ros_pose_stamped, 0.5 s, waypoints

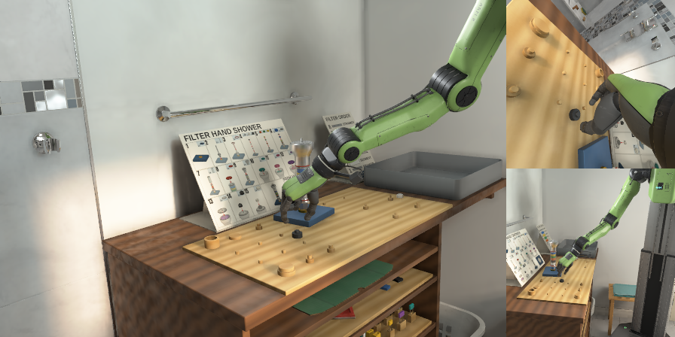R 477 -442 63, -2 -41 -91, 100 -4 0, 25, tips 15 18 125, 15 74 125, 6 44 74, -10 41 67. Base. Camera 880 569 427, -28 -94 -21, -95 29 -6
pose: {position: {x: 0.4770, y: -0.4416, z: 0.0628}, orientation: {x: 0.707, y: 0.676, z: -0.150, w: 0.143}}
gripper: {position: 0.0254}
thumb: {thumb_x: 0.0150, thumb_y: 0.0185, thumb_z: 0.1246}
index: {index_x: 0.0152, index_y: 0.0742, index_z: 0.1251}
middle: {middle_x: 0.0060, middle_y: 0.0435, middle_z: 0.0744}
ring: {ring_x: -0.0099, ring_y: 0.0406, ring_z: 0.0665}
base: {forward: 0.0000, left: 0.0000, turn_left: 0.000}

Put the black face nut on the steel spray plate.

pose: {position: {x: 0.4774, y: -0.4415, z: 0.0292}, orientation: {x: 0.698, y: 0.685, z: -0.148, w: 0.145}}
gripper: {position: 0.0253}
thumb: {thumb_x: 0.0151, thumb_y: 0.0185, thumb_z: 0.1238}
index: {index_x: 0.0151, index_y: 0.0744, index_z: 0.1251}
middle: {middle_x: 0.0058, middle_y: 0.0436, middle_z: 0.0741}
ring: {ring_x: -0.0099, ring_y: 0.0406, ring_z: 0.0666}
base: {forward: 0.0000, left: 0.0000, turn_left: 0.001}
